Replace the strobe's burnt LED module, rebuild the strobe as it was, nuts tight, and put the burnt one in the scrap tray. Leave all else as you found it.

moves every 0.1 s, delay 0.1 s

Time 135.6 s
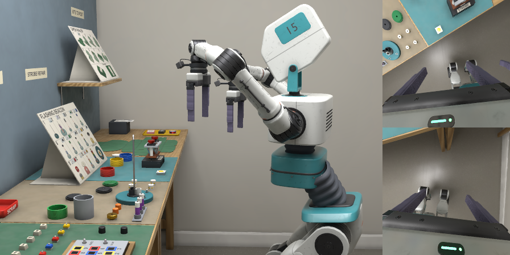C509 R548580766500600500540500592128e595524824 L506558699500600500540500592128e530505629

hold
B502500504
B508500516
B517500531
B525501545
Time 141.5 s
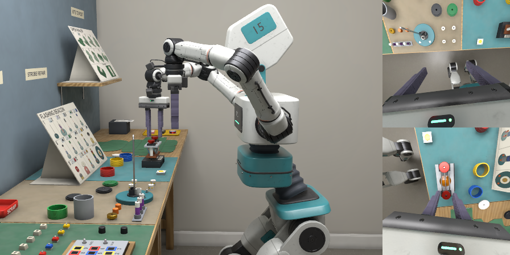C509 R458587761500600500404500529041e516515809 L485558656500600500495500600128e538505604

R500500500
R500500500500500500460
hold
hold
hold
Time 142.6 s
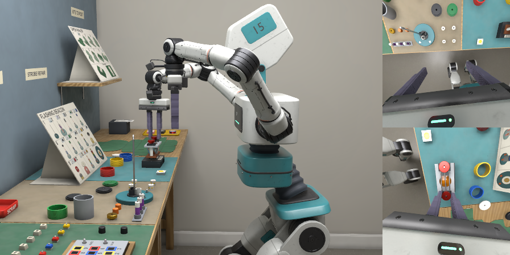C509 R459589761500600500404500529028e516515809 L485558656500600500495500600128e538505604

R500505500500477500500
R500505500500472500500
R500505500500473500500
R500505500500483500500
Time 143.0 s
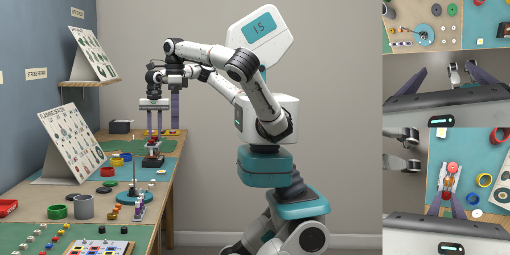C509 R459589761500600500400500498028e515517810 L485558656500600500495500600128e538505604

R500505500500493500500
hold
hold
R500505500500477500500
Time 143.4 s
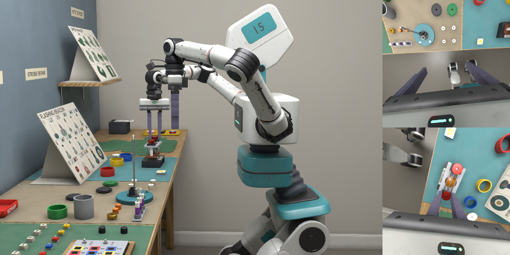C509 R459589761500600500401500488028e515518811 L485558656500600500495500600128e538505604

R500505500500454500500e497507502
R500505500500447500500
R499505500500446500500
R499504500500445500500
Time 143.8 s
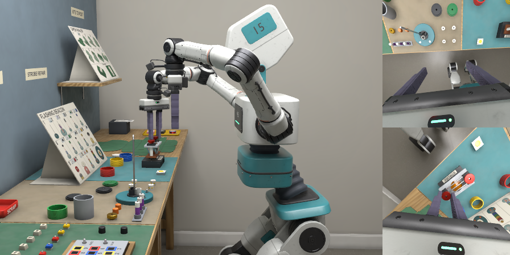C509 R459589761500600500428500431028e514520812 L485558656500600500495500600128e538505604

R499504500500446500500
R499504500500446500500e497508503
R499504500500446500500e497507502
R499504500500446500500e497508502
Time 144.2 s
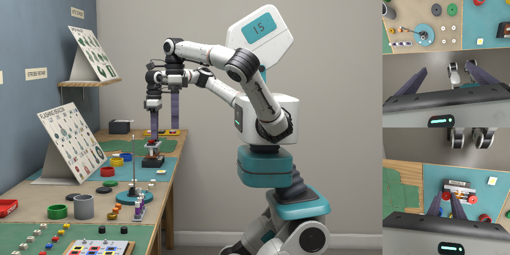C509 R459589761500600500501500400028e513524813 L485558656500600500495500600128e538505604

R499504500500446500500e497508502
R499503500500446500500
R499503500500445500500
R499503500500445500500
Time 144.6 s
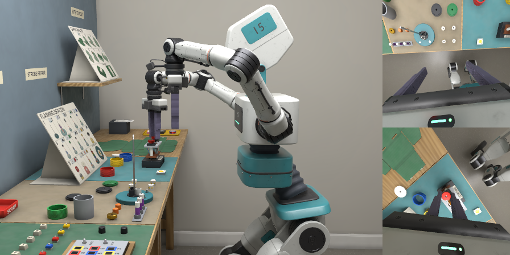C509 R459589761500600500573500432028e512527814 L485558656500600500495500600128e538505604

R499503499500446500500
R499503499500446500500e498505501
R500503499500446500500
R500502500500446500500
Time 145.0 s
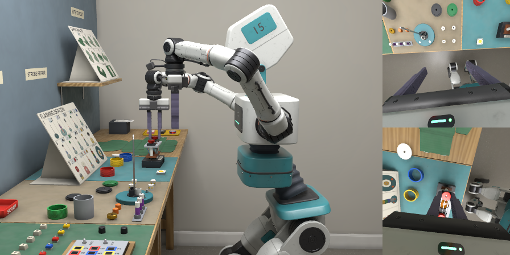C509 R459588761500600500600500507028e510530815 L485558656500600500495500600128e538505604

R500502499500446500500
R500502499500446500500e498505500
R500502499500445500500
R500502499500445500500
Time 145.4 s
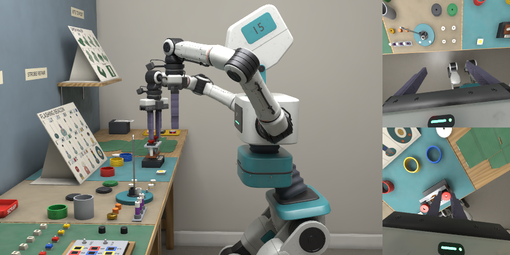C509 R459588761500600500563500578028e509533815 L485558656500600500495500600128e538505604

R500502500500446500500
R500502500500446500500e498504500
R500501500500449499513
R500501500500468500500
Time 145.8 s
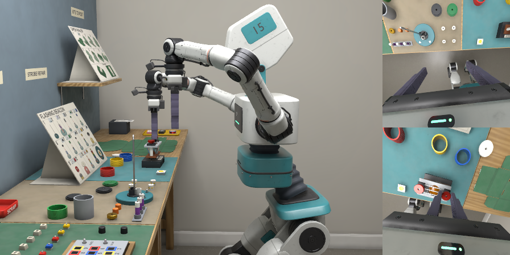C509 R459588761500600500487500599028e509535816 L485558656500600500495500600128e538505604

hold
hold
hold
hold
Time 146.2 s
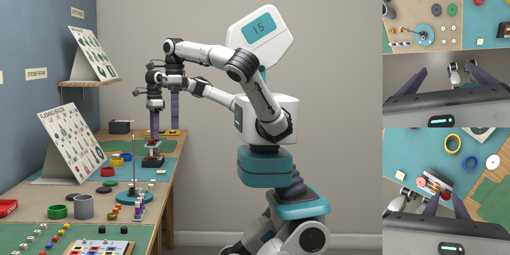C509 R459589761500600500469500595041e508536816 L485558656500600500495500600128e538505604

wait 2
R500500500500524500500
R500500500500549500500e501494499
R500500499500557500500
R500500499500558500500
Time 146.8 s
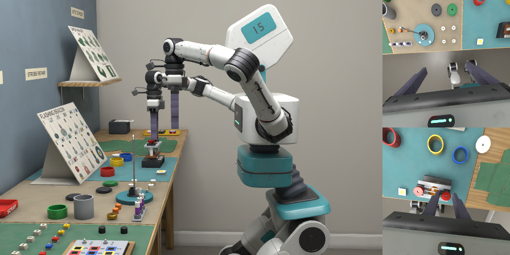C509 R459589761500600500516500599041e509535816 L485558656500600500495500600128e538505604

R500500500500558500500e503493499
R500500500500558500500
R500499500500558500500
R499500500500558500500e503493500
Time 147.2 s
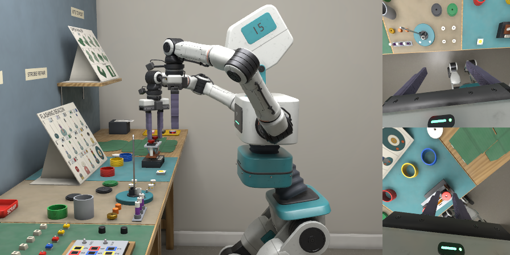C509 R459589761500600500587500550041e510532815 L485558656500600500495500600128e538505604

R500500500499558500500
R500500500500558500500
R500500500500558500500e503492498
R500500500500558500500
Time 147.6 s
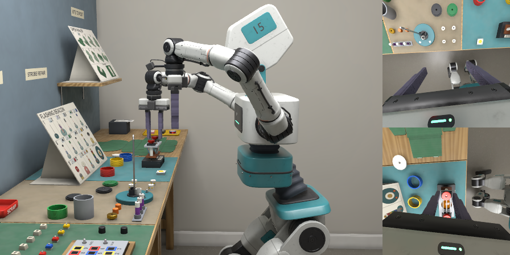C509 R458589761500600500589500454041e511529814 L485558656500600500495500600128e538505604

R500499500500558500500
R500500500500558500500
R500500500500558500500e504490498
R500500500500558500500
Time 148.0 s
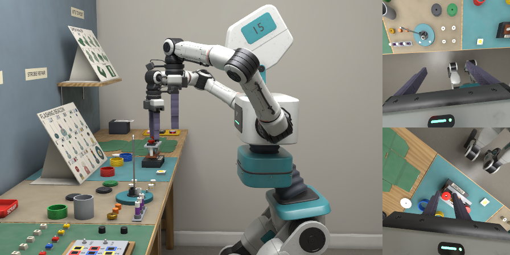C509 R458589761500600500531500405041e512527814 L485558656500600500495500600128e538505604

R500499500500558500500
R500500500501558500500
R500500500501558500500e504489495
R500500500500558500500
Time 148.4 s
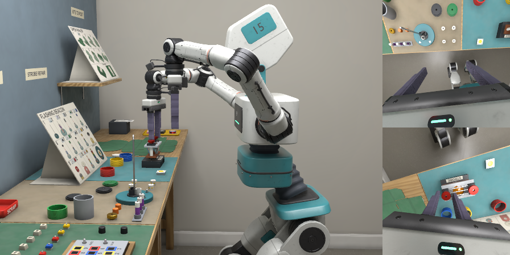C509 R459589761500600500446500416041e513523813 L485558656500600500495500600128e538505604

R500500500500558501500
R500500500500558500500
R500499500500558500500e504487493
R500500500500554500460
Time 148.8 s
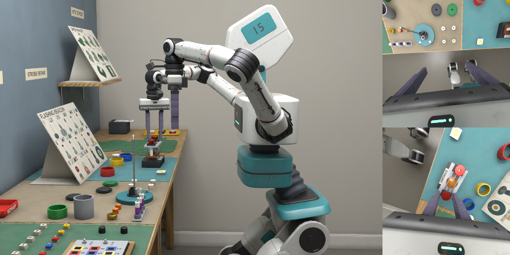C509 R458588761500600500400500500041e515517810 L485558656500600500495500600128e538505604

R500500500500533500500
hold
hold
R500500500500500500500
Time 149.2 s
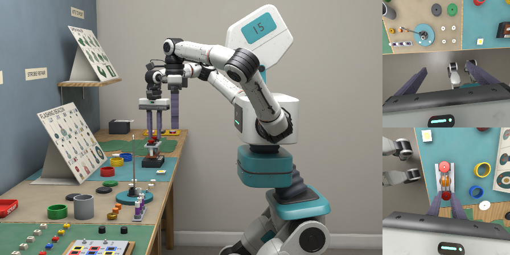C509 R459588761500600500404500529028e516515809 L485558656500600500495500600128e538505604

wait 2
R500500500500475500500
R500500500500451500500
R500500500500443500500
R499500500500442500500e496509504
